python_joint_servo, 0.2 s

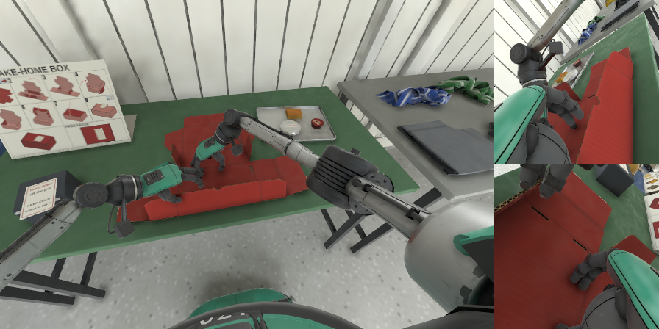R joints 60 6 -58 43 82 -66 -71, 553 20 17, 0 0 -100, -2 100 0, 54, tips 16 10 124, 24 80 125, 7 78 124, -10 41 61, -21 40 55. L joints 15 49 -32 113 83 -39 -43, 427 78 91, 18 -38 -91, -40 82 -42, 59, tips 9 -5 124, 24 -78 125, 6 -79 125, -10 -40 66, -22 -39 59. Torso joints 289. Base. Head -11 46. Camera 108 -16 560, 63 -14 -77, -20 -98 1
right.servo_j([1.045, 0.108, -1.004, 0.759, 1.438, -1.151, -1.236])
right.gripper.move(0.054)
right.move_thumb(0.016, 0.010, 0.124)
right.move_index(0.024, 0.080, 0.125)
right.move_middle(0.007, 0.078, 0.124)
right.move_ring(-0.010, 0.041, 0.061)
right.move_little(-0.021, 0.040, 0.055)
left.servo_j([0.260, 0.848, -0.561, 1.974, 1.455, -0.684, -0.753])
left.gripper.move(0.059)
left.move_thumb(0.009, -0.005, 0.124)
left.move_index(0.024, -0.078, 0.125)
left.move_middle(0.006, -0.079, 0.125)
left.move_ring(-0.010, -0.040, 0.066)
left.move_little(-0.022, -0.039, 0.059)
torso.move(0.289)
base.move(0.000, 0.000, 0.000)
head.move(-0.199, 0.800)

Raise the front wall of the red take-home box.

right.servo_j([1.031, 0.088, -0.997, 0.694, 1.451, -1.135, -1.296])
right.gripper.move(0.039)
right.move_thumb(0.015, 0.017, 0.124)
right.move_index(0.024, 0.079, 0.125)
right.move_middle(0.007, 0.078, 0.125)
left.servo_j([0.165, 0.897, -0.451, 1.950, 1.772, -0.752, -1.080])
left.gripper.move(0.056)
left.move_thumb(0.014, -0.012, 0.124)
left.move_index(0.023, -0.077, 0.125)
left.move_middle(0.006, -0.078, 0.124)
left.move_little(-0.021, -0.039, 0.058)
torso.move(0.288)
